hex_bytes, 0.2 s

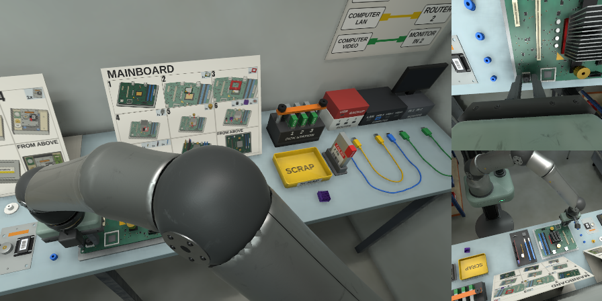R -277 631 228, 0 100 -2, 97 0 25, 21. Base. Camera 668, 5 78 63, 100 -6 0

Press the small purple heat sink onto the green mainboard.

801841721800800800CF2800800800
